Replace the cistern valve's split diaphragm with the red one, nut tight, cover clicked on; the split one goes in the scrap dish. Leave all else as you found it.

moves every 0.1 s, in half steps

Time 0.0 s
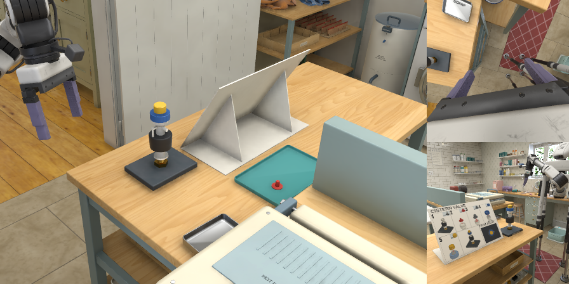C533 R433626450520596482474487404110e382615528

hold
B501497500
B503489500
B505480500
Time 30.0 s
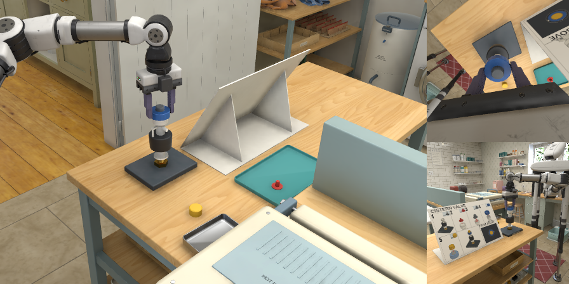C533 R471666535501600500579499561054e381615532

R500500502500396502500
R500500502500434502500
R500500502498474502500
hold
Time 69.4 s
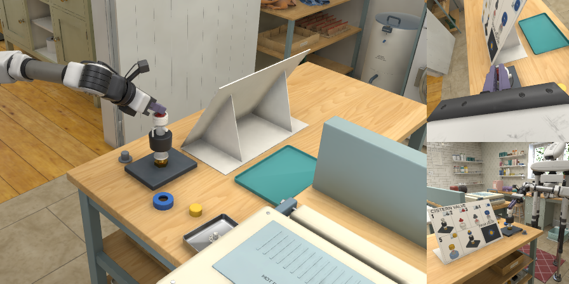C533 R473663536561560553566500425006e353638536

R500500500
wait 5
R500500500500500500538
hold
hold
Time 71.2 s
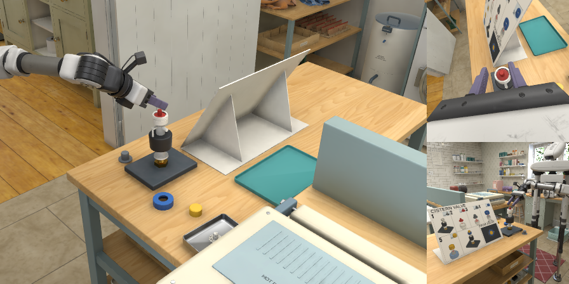C533 R471658537560560553566500425044e349636535

R431516523500512500500
R425540522500520498500
R435570517500524498500
R447590511500524498500e410578451
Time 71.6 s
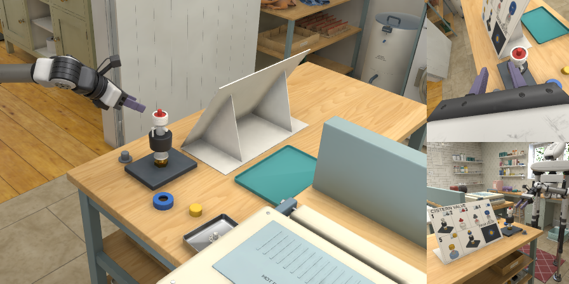C533 R455665542567559545556500417044e327648528

R455600510500524500500e419572448
R457600510500524500500e431560446
R459596510500522498500e441544447
R461588510500518500500e450532453
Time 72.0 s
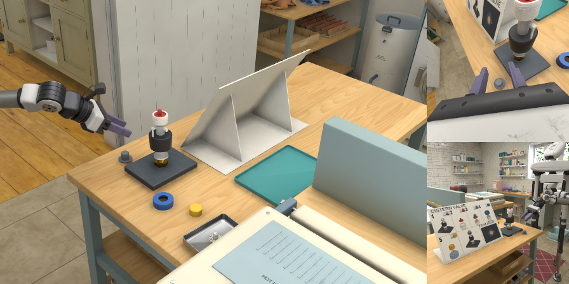C533 R445687544574559533541500409044e312661517

R470566506500512500500
R478544505
R488524503
hold
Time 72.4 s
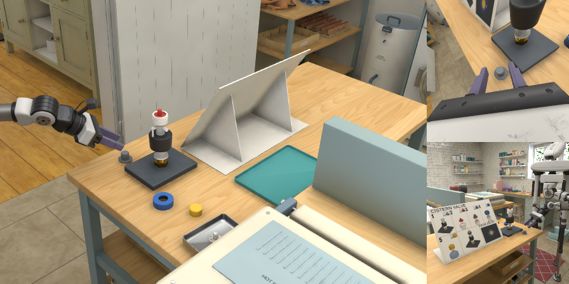C533 R441697545576558529536500407044e307665511

hold
hold
hold
R510516502
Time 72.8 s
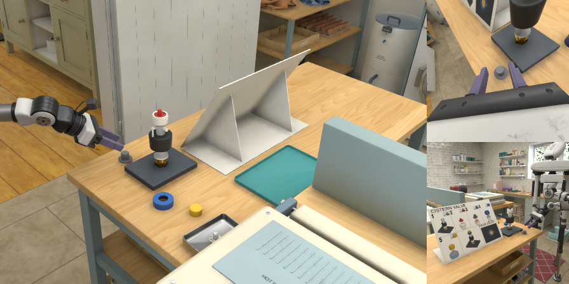C533 R441697545576559529536500407044e307665511

R518534507
R520542509
R518540507
R514530505
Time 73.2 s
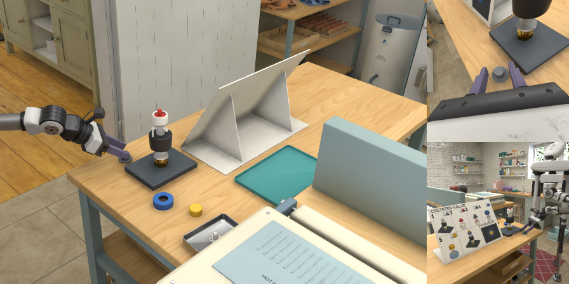C533 R445706547576559529536500407044e311671513

R510520504
R506510502
hold
hold
hold
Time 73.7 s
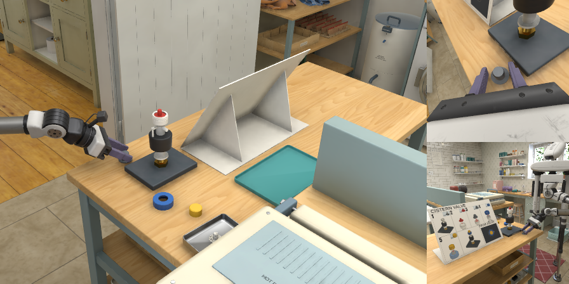C533 R446708547576559529536500407044e312674513

R500500500500502500467
hold
hold
hold
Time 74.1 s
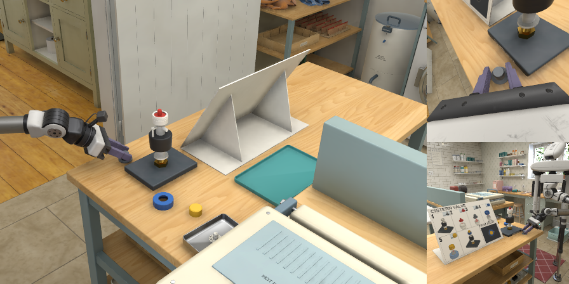C533 R446708547576559529535500406026e312673513

hold
hold
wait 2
R500474500
R500446500e499460512
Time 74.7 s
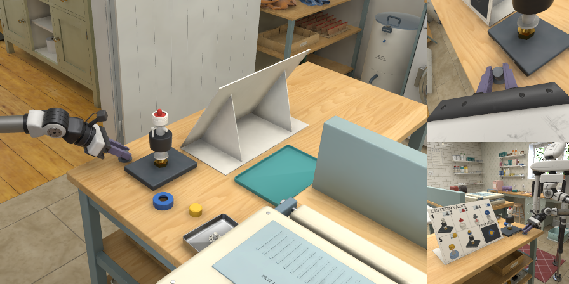C533 R446706547576559529535500406023e312672513

R504418496e503444518
R510402491500498500500e511438523
R517394487500492500500
R521394485500484500500
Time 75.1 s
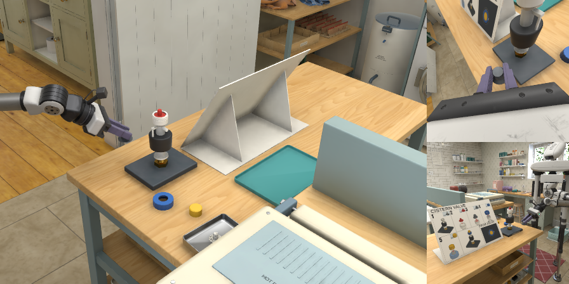C533 R447689546575559529537500407023e314660518

R523392485500478500500
R525392483500474500500e552430541
R529396479502472500500e562416539
R535404472502474500500
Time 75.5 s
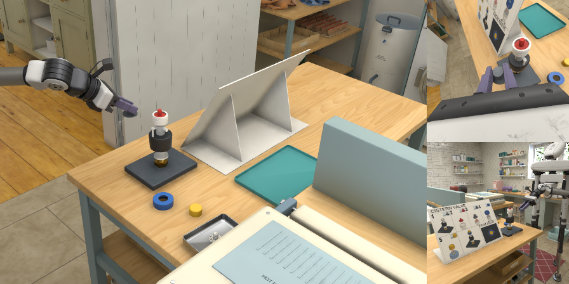C533 R453663542568559543554500416023e325645526

R548432460500476500500
R558460453500480500500
R552484459502486500500
R536498470
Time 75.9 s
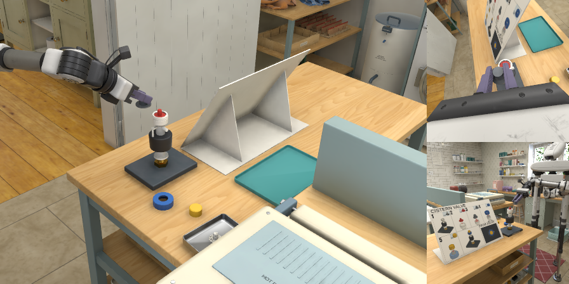C533 R464653533561559553565500424023e344631533

R517504485
hold
hold
R500500500
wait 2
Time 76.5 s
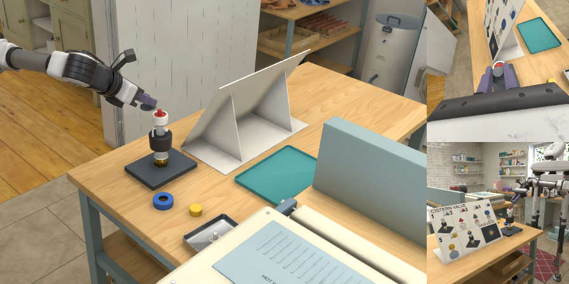C533 R466653530561559553566500425023e348631534

hold
R517504515
R533510530
R534516532498500500500
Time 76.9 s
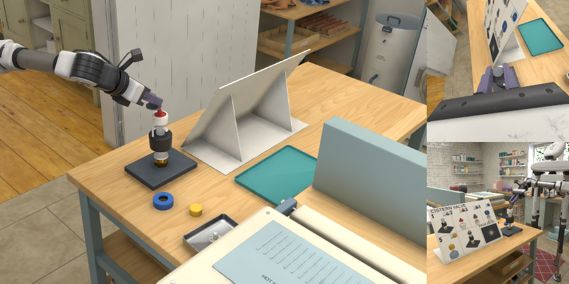C533 R471655534561559553566500425023e350631535

R527520523
R515524513
R506526504
R500524500
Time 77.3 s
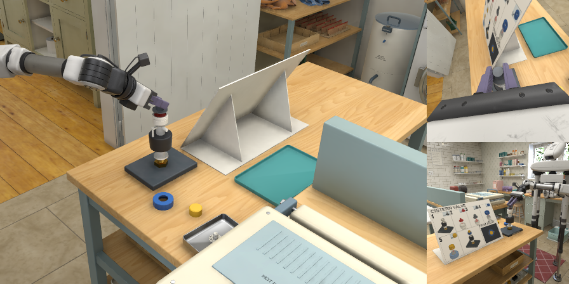C533 R473658537561559553566500425023e353634536

R500524500
R500512500
hold
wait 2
R500502500500500500540
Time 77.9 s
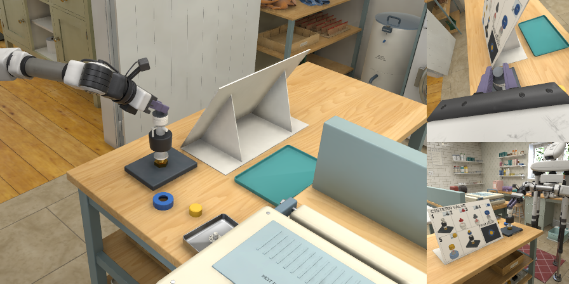C533 R473662537561559553566500425023e353636536

R500502500500500500540
R500502500500500502540
R500500500500500502540
R500498500500500500526
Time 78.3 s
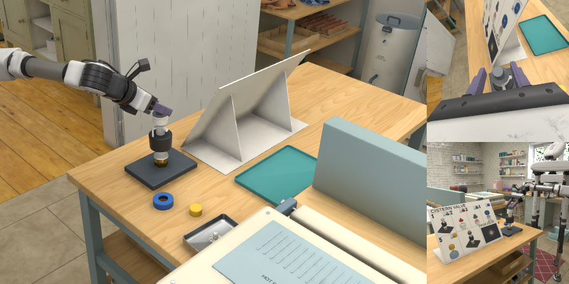C533 R473662537561559553566500425060e353636536

hold
hold
hold
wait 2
R500480500e500478496
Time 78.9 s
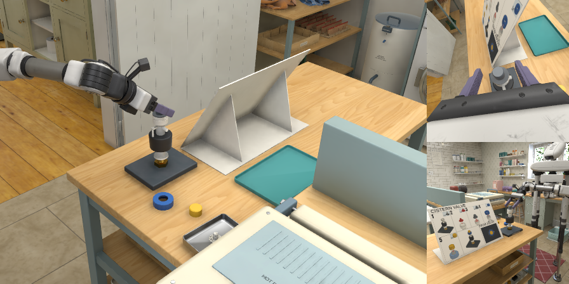C533 R473662537561559553566500425072e353636536

R502460496e504466494
R505460476504504506500e514464497
R508476456509512514500
R511494444522532535500
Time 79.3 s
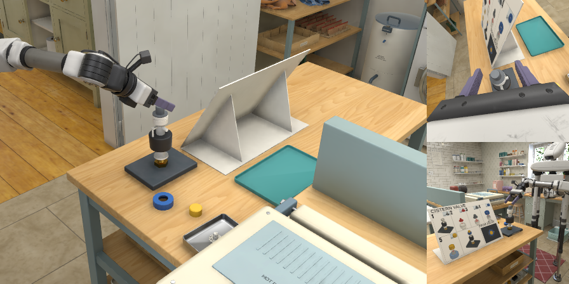C533 R474655532560560553563505422072e355628535

R509508442533552556500
R507520448539564564500e537444486
R504528458537570564500e538484498
R504536466535574564500e534494502
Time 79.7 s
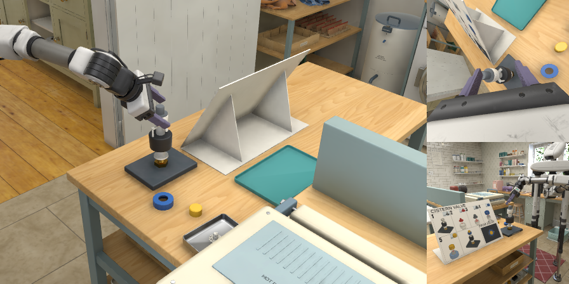C533 R476658521552572546514546412072e363618533

R501540472533578562500e534506504
R499542474531580560500e534518508
R501544476527584555500e532510504
R501546476525586553500e528502501
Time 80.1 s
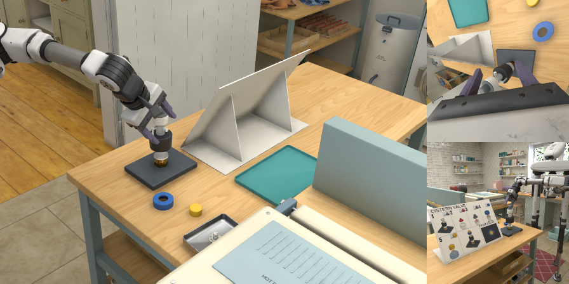C533 R476666516543582537452556432072e370620534

R499544476521588551500
R499542476518590549500
R499542478516592547500
R499542476512596543500
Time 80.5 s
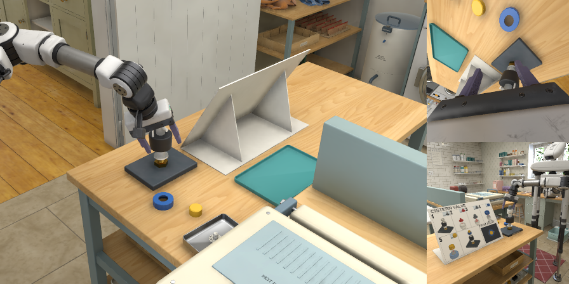C533 R476677510529592525405530497072e377620534

R499542476510596539500
R499542476506598536500
R499542476502598534500
R499540476498600532500
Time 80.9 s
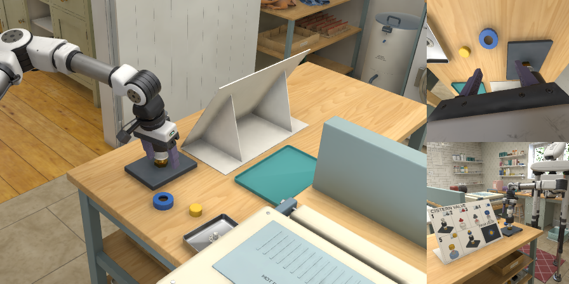C533 R476686505516598513423504564072e384625534

R499542476497600528500
R499546472493598524500
R499550472491590520500
R501546476493562514500
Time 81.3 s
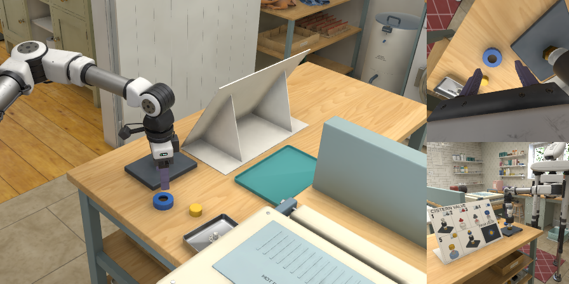C533 R476696500503600502483499599072e391633535

R503536480496532508500
R501520488498512502500
hold
R500500500
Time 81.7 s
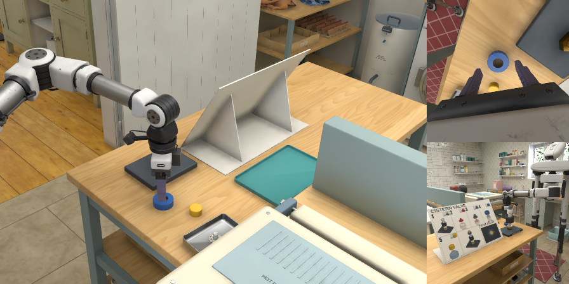C533 R476701497500600500498500600072e394636535

R502500502500500500500
hold
R500500500
hold
hold
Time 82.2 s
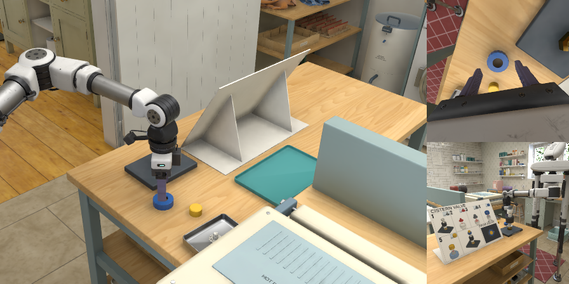C533 R476701497500600500498500600072e394636535

R500516500
R498532500
R498540498
R500536498
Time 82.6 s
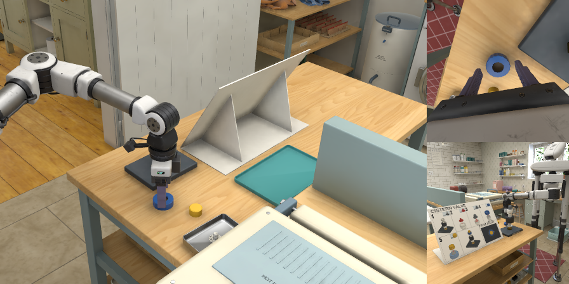C533 R476706497500600500498500600072e394639535

R500528500
R500520500
R500510500
R500504500
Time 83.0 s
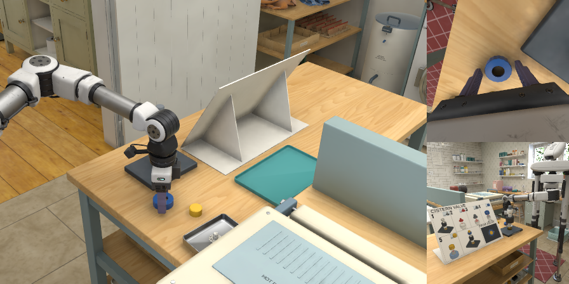C533 R476711497500600500498500600072e395641535

hold
hold
R500500500500500500470
hold
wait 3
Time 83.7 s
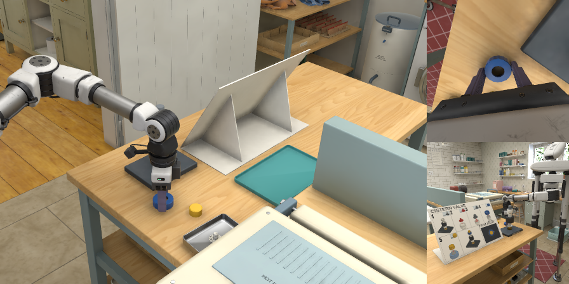C533 R476711497500600500498500600054e395641535

hold
hold
hold
R500476500
R500448502
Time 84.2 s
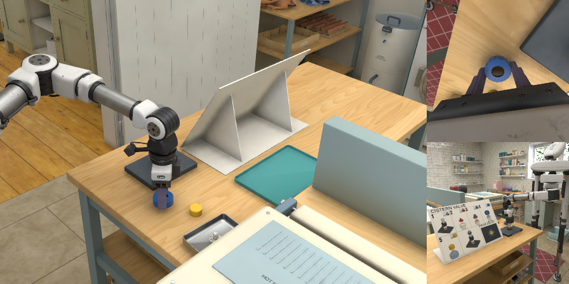C533 R476708497500600500498500600053e395640535

R500422506
R497412512500494500500
R497416518502466500500
R497430520502436502500
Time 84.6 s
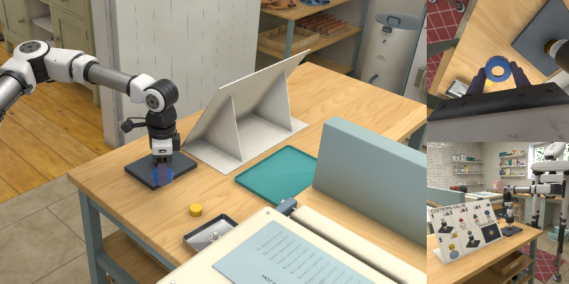C533 R476690500500600500481500598053e392631534

R499448518500412502500
R499460514500400500500
R499468512500396500500
R500470510500396500500
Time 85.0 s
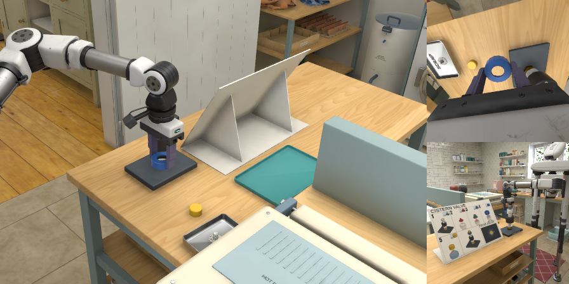C533 R475681502500600500420500561053e390623533

R499470512502396500500e490472494
R497470512502396500500e494494500
R498472510500396500500e494490498
R500472510500396500500e496492498
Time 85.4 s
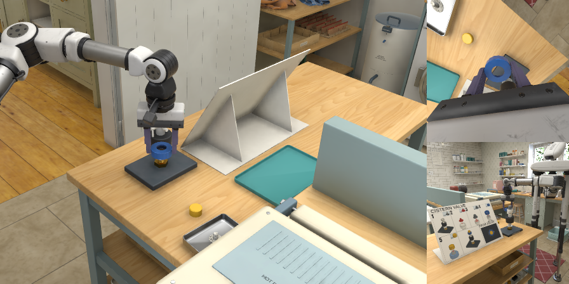C533 R475675505500600500401500488053e389619532

R500470510502396500500e496492498
R500470510500394500500e496492498
R500470510500394500500e496492498
R497470512500396500500e496486496
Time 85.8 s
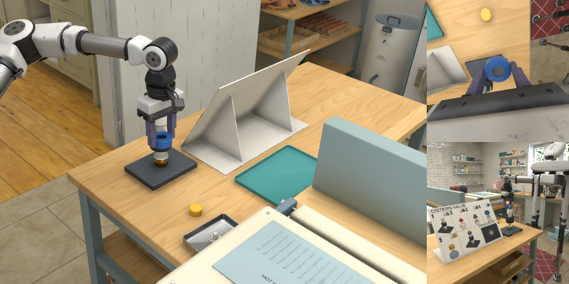C533 R475669507500600500438500422053e388617531

R497472512502396500500e498498500
R499472512502396500500e498494498
R499474516500394500500e496484494
R499474518500394500500e496488496
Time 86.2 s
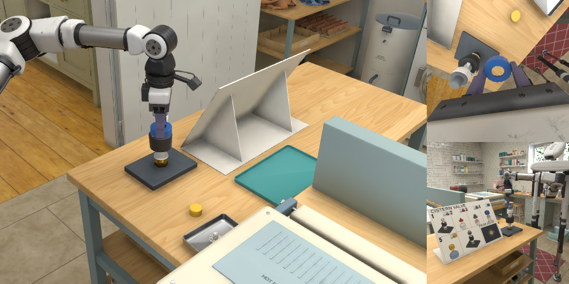C533 R474663510500600500511500401053e387615530

R497476518500396500500e494486496
R497478520502396502500e494492498
R497478524502394502500e496494498
R497480524502394500500e494492498
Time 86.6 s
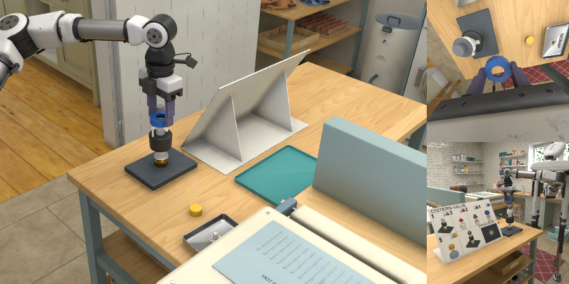C533 R474658515500600500578500437053e386613530

R497482526502396500500e494498500
R497486528500396500500e492492498
R497490530500396500500e494496500
R497490530502396500500e494500502
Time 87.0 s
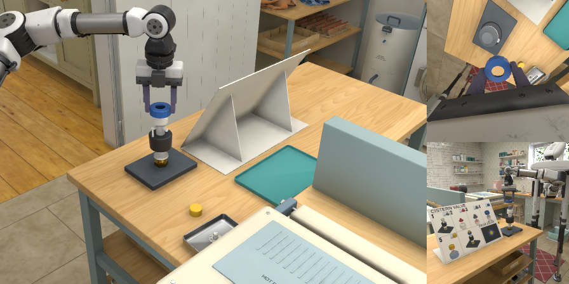C533 R473655521500600500600500509053e384612530

R497494530502396500500e492492498
R496498532500394500500e494496500
R494498540500396500500e494506504
R494502546500402500500e492502502
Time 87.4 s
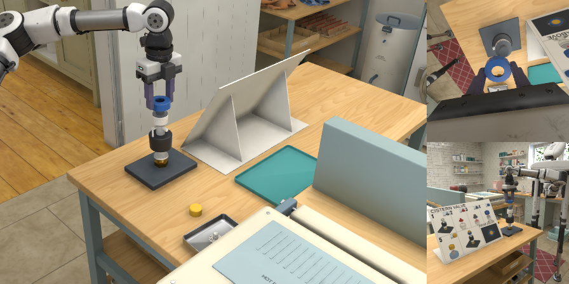C533 R472654528500600500565500576053e383612530

R494504546500428500500
R496504538502460500500
R497502522502484500500
hold
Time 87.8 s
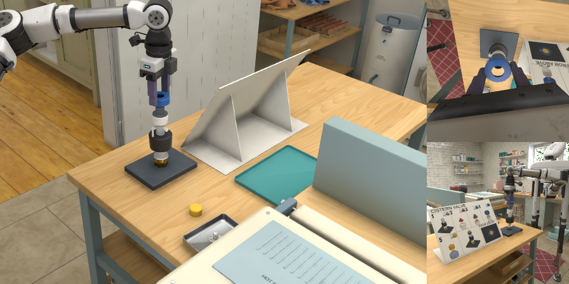C533 R471655535500600500542500591053e382611530

hold
R500500500500500500500
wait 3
R502512498
R502524498
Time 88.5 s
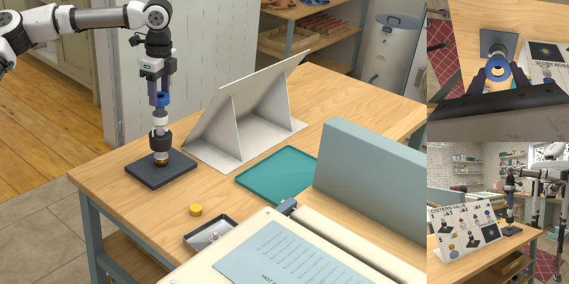C533 R471656535500600500542500591053e382611530

R500530500
R500528500
R500528500
R500526500
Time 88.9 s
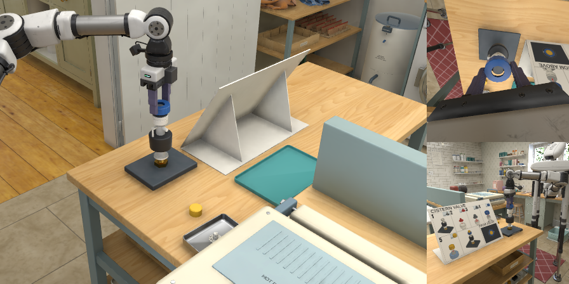C533 R471662535500600500542500591053e381614531

R500522500
R500516500
hold
R500506500500500500500
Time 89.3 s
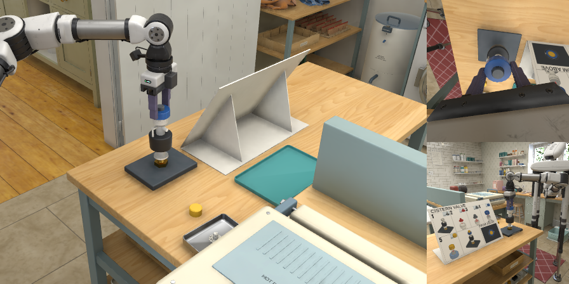C533 R471665535500600500542500591053e381615531

hold
hold
R500506498500544500500
R500506498498588500500
R500506498498608500500
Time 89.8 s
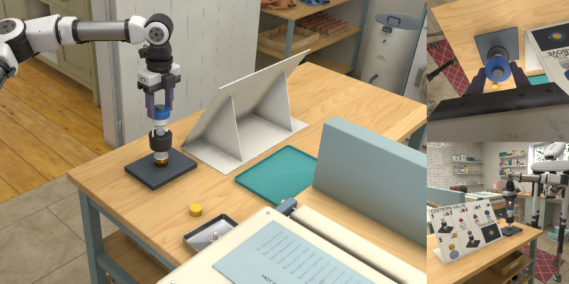C533 R471665535500600500574500567053e381617532

R500506498498610500500
R500506498498610500500
R500506498498608500500
R500506498498610500500e506530508
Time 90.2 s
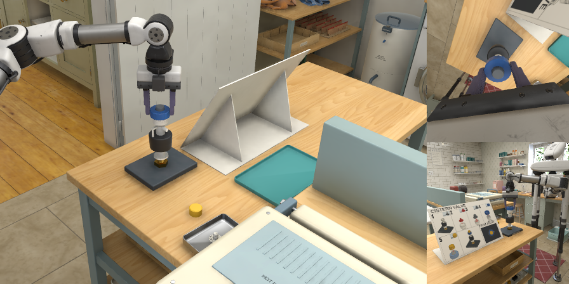C533 R471665535500600501600500494053e382621534

R500506498498610500500
R500506498498610500500
R500506498498610502500e502508502
R500506498498610502500e500498500
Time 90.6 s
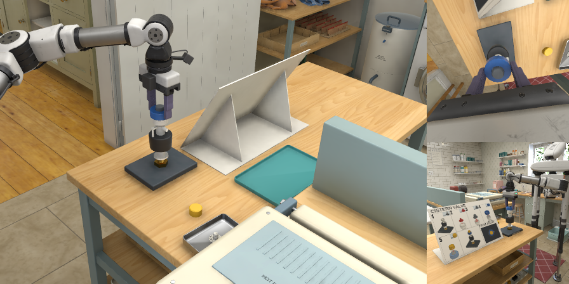C533 R471665535500600501572501431053e383625535

R500506498496610502500
R500506498498610502500
R500506498498608502500e502502500
R500506498498608502500e500492498
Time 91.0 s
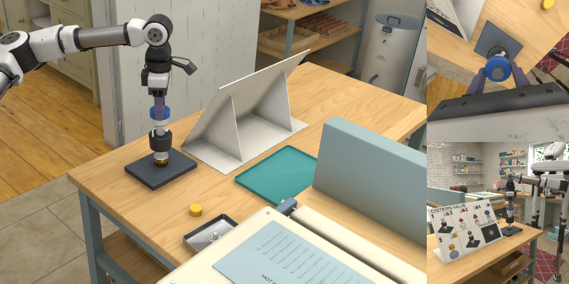C533 R471665535501600501491501400053e382626535

R500506498498610502500
R500506498498610502500
R500506498498610502500e502502500
R500506498498610502500e502488496
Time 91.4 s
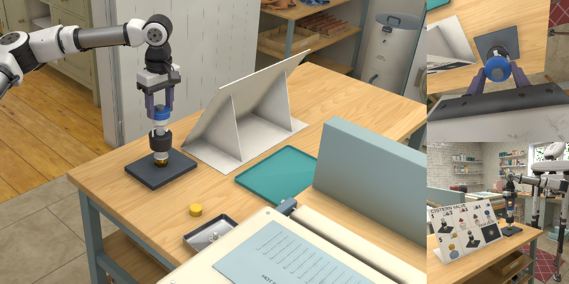C533 R471666535501600501422501437053e382626535

R500506498498610502500
R500506500498610502500
R500506500500610502500e504494498
R500506500500610502500
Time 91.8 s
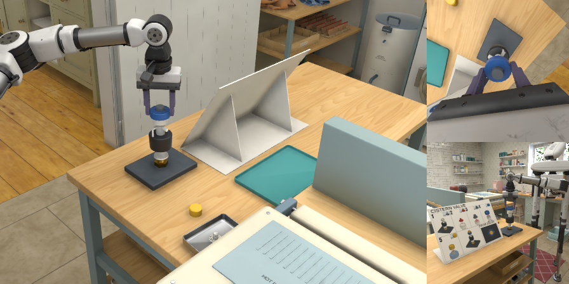C533 R471666535501600500401501512053e382626535

R500506498500608502500
R500506498500608502500
R500506498500610502500e502490498
R500506500500610502500
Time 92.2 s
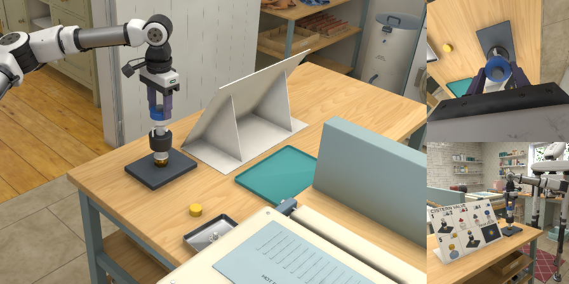C533 R471666535501600500439501579053e382626535

R500506500500602502500
R500506500500564502500
R500506498500526502500
hold
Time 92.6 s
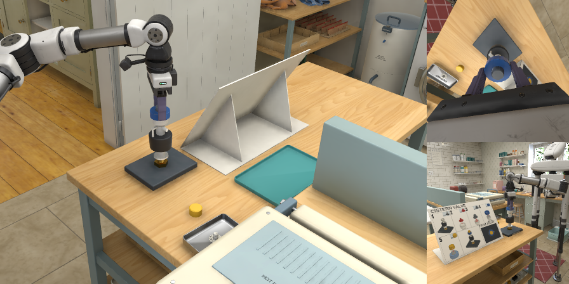C533 R471666535500600500474500597053e383627535

hold
R500500500500500500500
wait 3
R500502500500494500513
R500504498500482502500
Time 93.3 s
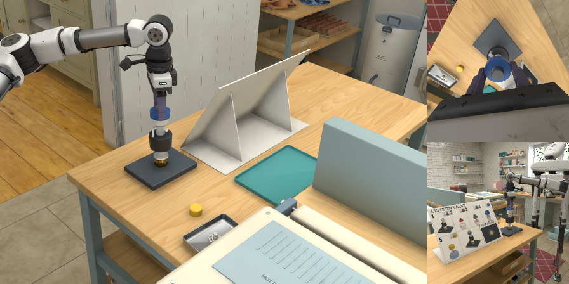C533 R471666535501600500473501596053e383627535

R500506498502448502500
R502504500502414502500
R500498500500398500500
R500498500500396500500
